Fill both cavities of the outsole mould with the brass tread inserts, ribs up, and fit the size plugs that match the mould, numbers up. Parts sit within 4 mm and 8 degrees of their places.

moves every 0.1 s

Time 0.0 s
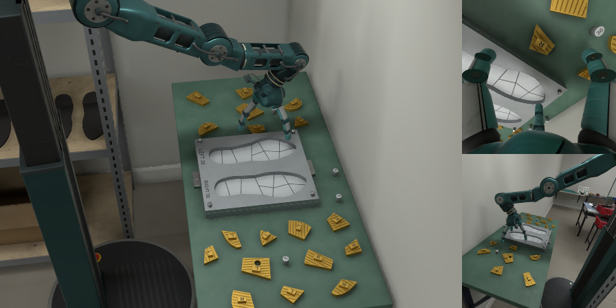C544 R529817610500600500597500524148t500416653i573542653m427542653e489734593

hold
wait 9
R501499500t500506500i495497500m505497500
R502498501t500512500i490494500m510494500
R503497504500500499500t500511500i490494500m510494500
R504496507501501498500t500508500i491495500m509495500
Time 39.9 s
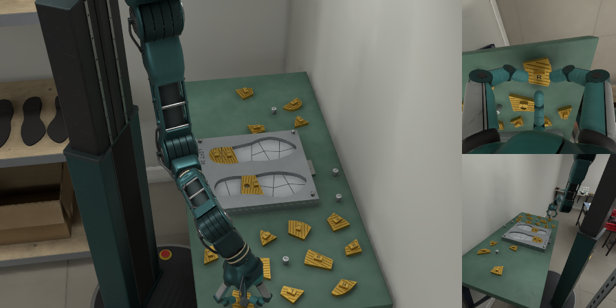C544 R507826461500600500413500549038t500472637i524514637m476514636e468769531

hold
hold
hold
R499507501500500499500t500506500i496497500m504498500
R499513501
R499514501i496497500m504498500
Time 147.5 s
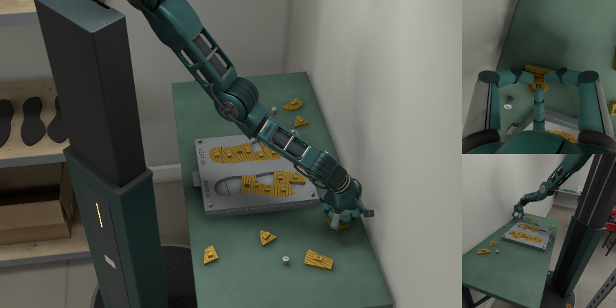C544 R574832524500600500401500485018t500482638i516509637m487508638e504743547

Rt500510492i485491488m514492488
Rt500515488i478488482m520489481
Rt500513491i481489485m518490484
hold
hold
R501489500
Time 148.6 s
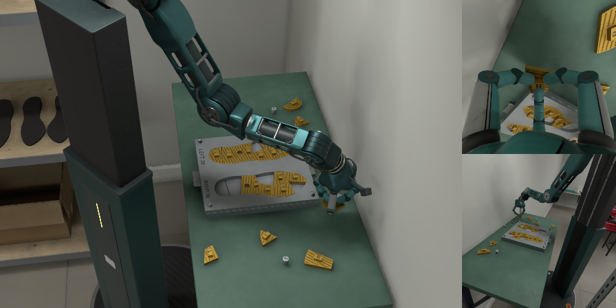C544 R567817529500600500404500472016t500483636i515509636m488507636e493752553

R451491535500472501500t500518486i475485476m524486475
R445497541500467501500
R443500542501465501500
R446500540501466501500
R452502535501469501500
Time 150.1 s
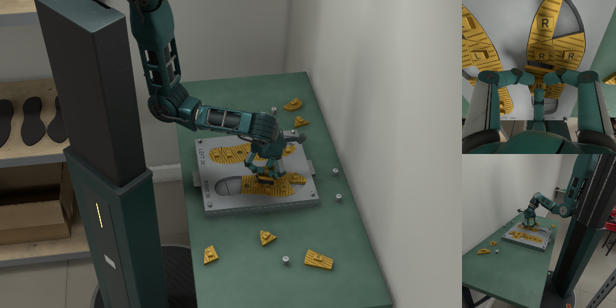C544 R526820560499600500462500408016t500483636i515509636m488507636e460763570

R500500500
hold
hold
hold
R500506500499500499500
R500512500
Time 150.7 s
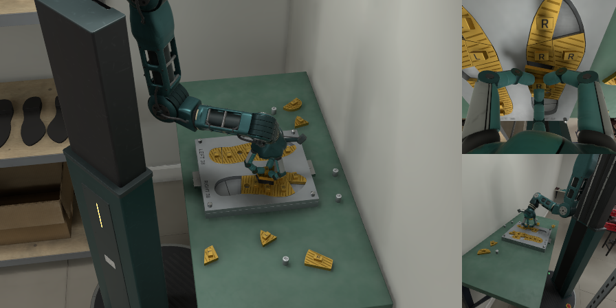C544 R527821560500600499461499408016t500483636i515509636m488507636e459763570

R500511500
R501507500
R500505500
R500505500
R500504500
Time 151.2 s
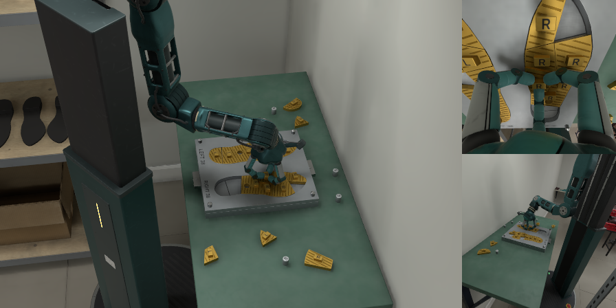C544 R527826560500600499462499408016t500483636i515509636m488507636e460763570

R500502500
hold
hold
hold
R500501500500499500500t500510494i486492490m514492489
Rt500500499i499500500m501500500
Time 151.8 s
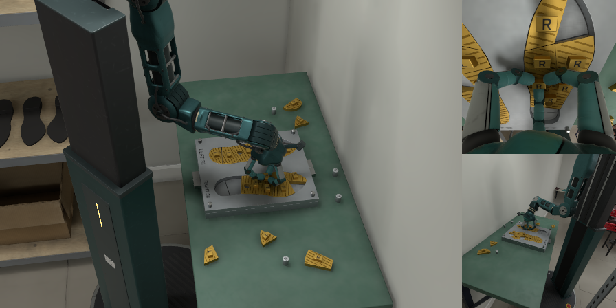C544 R527827560500600499462499407016t500483636i515509636m488507636e460763570

Rt500499500i501500500m499500500
Rt500498500i501501500m499501500
Rt500498500i502501500m498501500
R499499500t500497500i502501500m498501500
R499496500t500492500i507504500m490506500
R500492500m490506500
R499487499500502500500m493504500
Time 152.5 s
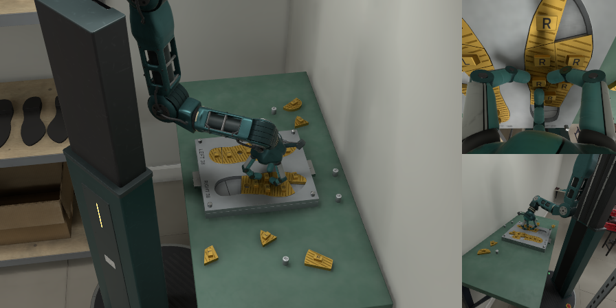C544 R526825560500600499462499407034t500474636i522512636m479512637e460763570

R497484496500504500500
R492485487500512500500
R486489476500522500500
R478494463500535500500
R473498454500544500500
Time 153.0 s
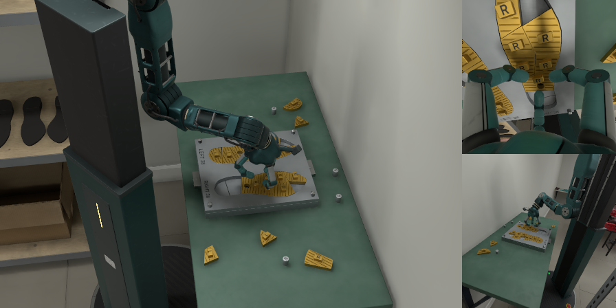C544 R520819550500600500435500424038t500472636i523514637m476514637e454763573

R470500449499549500500
R469500446499551500500
R468500446499552500500
R468501445499553500500
R469502446499551501500
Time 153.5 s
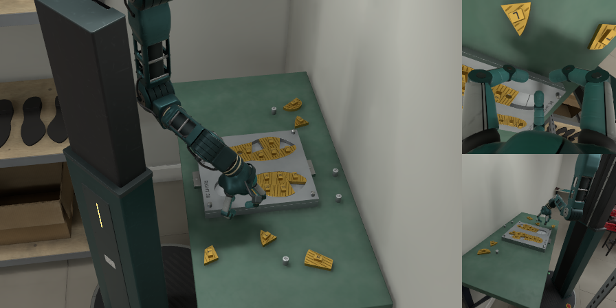C544 R503819523501600501400501508038t500472636i523514637m476514637e450763580

R470503448499547501500
R474505454499540501500
R477508461499534501500
R483509469498526501500
R487510476498519501500
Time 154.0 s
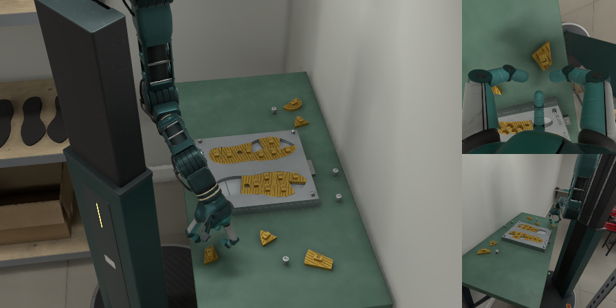C544 R490822501501600501428500570038t500472636i523514637m476514637e454763575

R492510485499511501500
R496510493500506501500
R499507498
R500504499499500500500
hold
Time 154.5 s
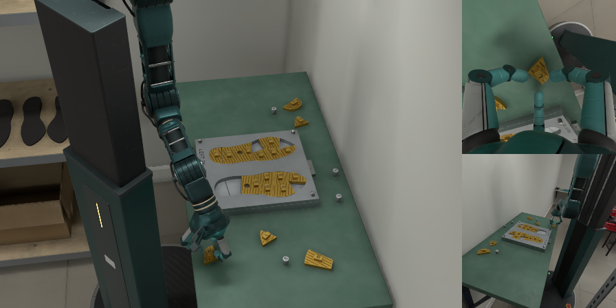C544 R487826497500600500437500578038t500472636i523514637m476514637e455763572

hold
R500500500
hold
hold
R499507501t500506500i496497500m505497500
R499514502
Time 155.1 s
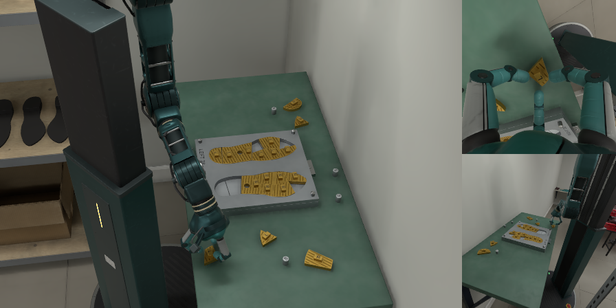C544 R487828497500600500437500577033t500476636i522512637m478513637e455763573

R499514502t500505500i496497500
R500510500t500503500i495497500m505497500
R500506499t500502500m505497500
R500504500t500503500i495497500m505497500
Rt500504500i495497500m500500499
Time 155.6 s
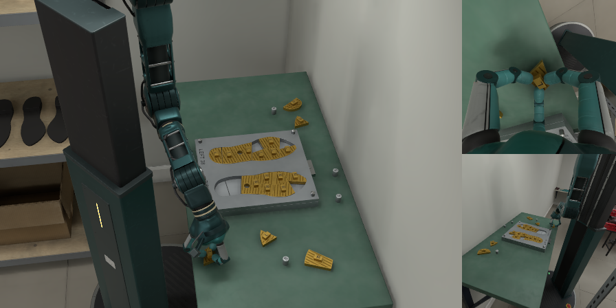C544 R487832497500600500437500577020t500481637i515509637m485509637e455763572

R500500500t500499500i495497500
Rt500500499i499500499m501499499
Rt500508495i490494492m512493493
Rt500515491i483490485m519489486
Rt500514491i482490485m518489486
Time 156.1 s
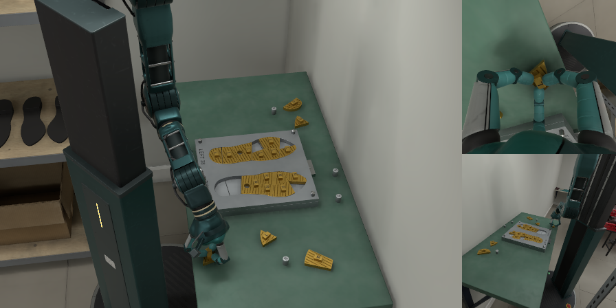C544 R487832497500600500437500577016t500482636i513507636m486508635e455763572

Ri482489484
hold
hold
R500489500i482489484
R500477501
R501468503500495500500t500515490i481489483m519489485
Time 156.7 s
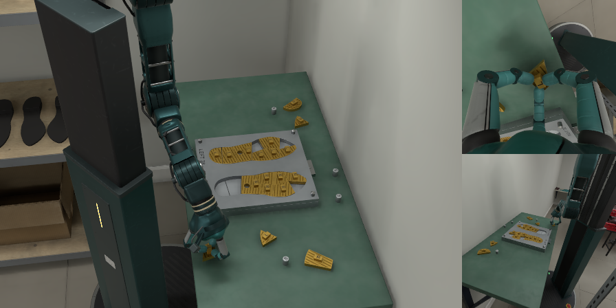C544 R487826497500600500436500577016t500482636i513507636m486508636e455763573

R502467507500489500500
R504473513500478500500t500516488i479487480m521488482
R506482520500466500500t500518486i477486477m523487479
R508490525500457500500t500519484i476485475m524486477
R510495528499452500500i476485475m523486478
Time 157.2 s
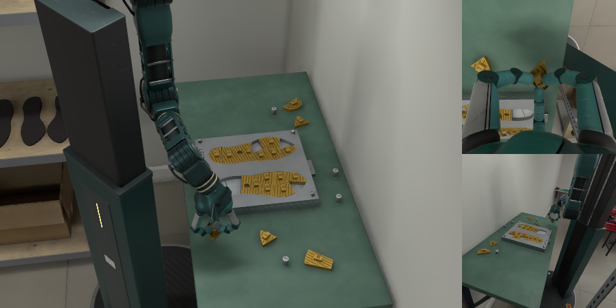C544 R490815507500600499405501531016t500482637i513508636m487508635e454763576

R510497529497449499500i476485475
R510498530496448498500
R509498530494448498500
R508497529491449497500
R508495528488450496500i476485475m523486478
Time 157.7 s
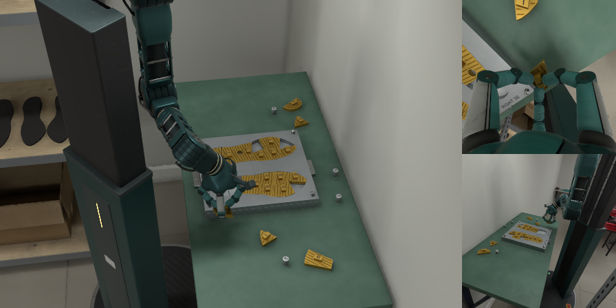C544 R496814522509599488419500441016t500482637i513508636m487508635e452763579

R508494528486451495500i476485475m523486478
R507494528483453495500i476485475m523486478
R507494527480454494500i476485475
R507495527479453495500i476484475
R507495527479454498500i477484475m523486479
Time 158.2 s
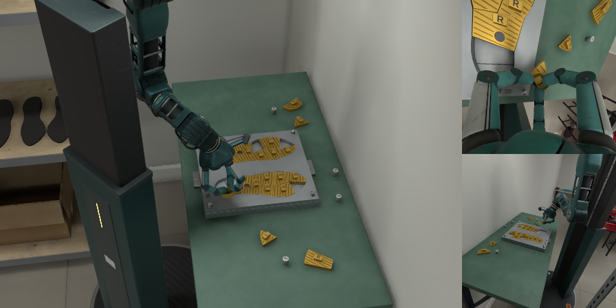C544 R500811536534590472491474404016t500482637i513508636m487508635e445761589

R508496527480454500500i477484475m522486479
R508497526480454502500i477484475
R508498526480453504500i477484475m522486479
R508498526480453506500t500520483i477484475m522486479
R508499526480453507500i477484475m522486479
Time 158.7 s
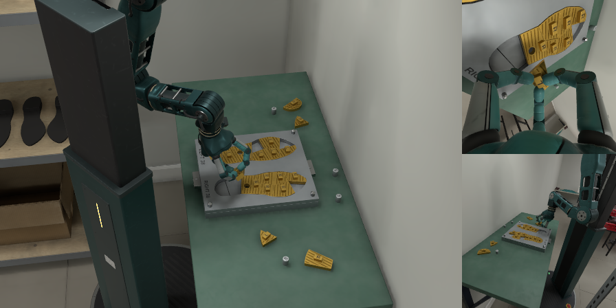C544 R506809550550583478565446446016t500482637i513508636m487508635e432759587

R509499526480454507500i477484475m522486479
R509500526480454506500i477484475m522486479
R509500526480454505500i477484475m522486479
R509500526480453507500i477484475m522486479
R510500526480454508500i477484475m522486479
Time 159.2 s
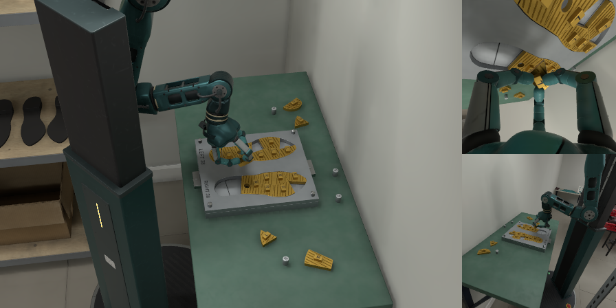C544 R511809564553585492581453535016t500482637i513508636m487508635e428759572

R510502527481454509500i477484475m522486479
R509503527482453510500i477483475m522486479
R509503526483454512500t500520482i477483475m522486479
R510504526484454514500i477483475m522486479
R510507526485454515500i477483475m522486479
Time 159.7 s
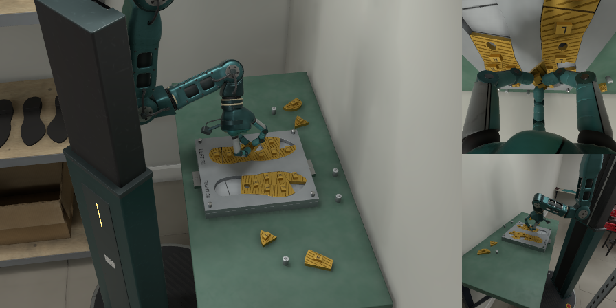C544 R516812578534594503527488595016t500482637i513508636m487508635e440762566

R510508526487454515500i477483475
R509508525489455513500i477483475
R508508523491458511500i477483475m522486480
R507507521493462509500i477483475m522486480
R506506518494468507500i477483475m522486480
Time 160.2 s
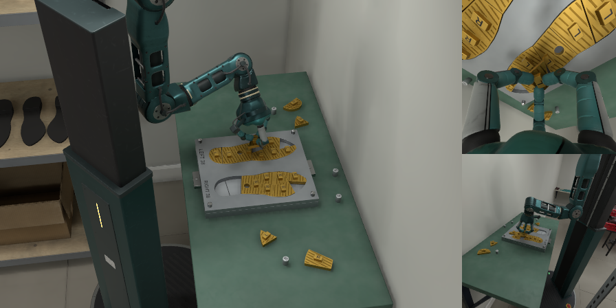C544 R520816590510600501454503589016t500482637i513508636m487508636e450763570

R504505514496475506500i477483475m522486480
R503505510498482505500i477483475m522486480
R502505506499490503500i477483475m522486480
R501504503500495502500i477483475m522487480
R500503501i477483475
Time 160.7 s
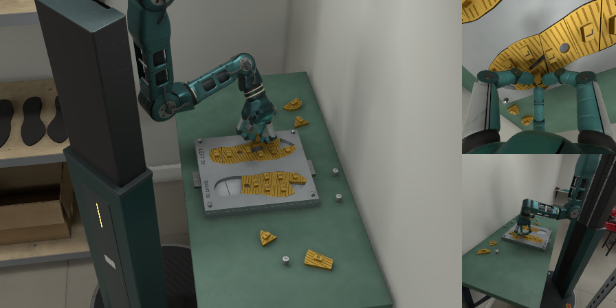C544 R521819594502600500433502575016t500482637i513508636m487508636e453763571

R500502500500500500500t500520481i477483475m521487480
Ri477483475m521487480
R500500499i477483475m521487480
R500500499i477483475m521487480
R500500500i477483475m521487481
Ri477483475m521487481
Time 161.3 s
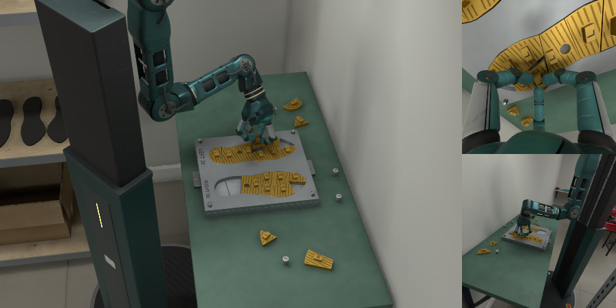C544 R521820594502600499434502575016t500482637i513508636m487508636e453763571

R500500500i477483475m521487481
Ri477483475m521487481
Ri477482475m521487481
R500500500499500500500i477482475m521487481
R499503501496499500500t500521481i477482475m521487481
R499505502494498499500i477482475m521487481
R499506502495499499500i477482475m521487481
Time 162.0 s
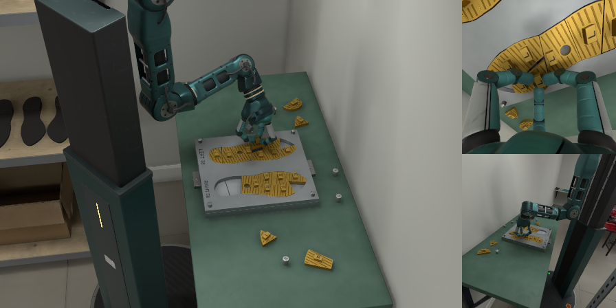C544 R521822594503600494433506574016t500482637i513508637m487508636e454763572

R500506501i477482475
R500507500i477482475m521487482
R500506499i478482475m521487482
R500505499t500521480i478482475m521487482
R500505500i478482475m520487482
